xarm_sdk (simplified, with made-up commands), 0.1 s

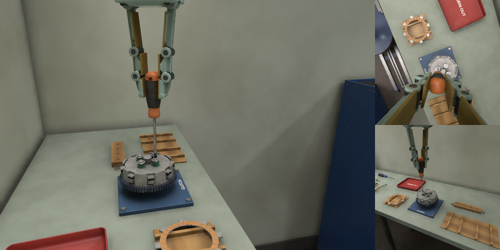R 771 -11 270, 1 1 -100, 98 20 1, 31. Base. Camera 429 524 395, 42 -85 -32, -90 -44 0
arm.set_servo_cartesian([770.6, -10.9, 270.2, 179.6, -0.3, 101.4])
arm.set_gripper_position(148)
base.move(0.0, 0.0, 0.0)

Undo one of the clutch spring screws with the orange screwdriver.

arm.set_servo_cartesian([769.4, -11.4, 268.2, 179.9, -0.2, 121.8])
arm.set_gripper_position(103)
